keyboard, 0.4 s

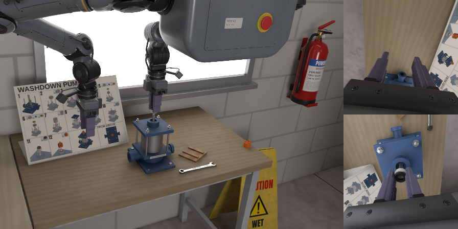R -19 558 1243, 0 100 0, 48 0 -88, 23. L -238 583 1077, 0 100 0, -48 0 88, 50. Base. Camera 1570, 4 42 91, 100 -9 0

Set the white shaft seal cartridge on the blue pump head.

R> f4 x2
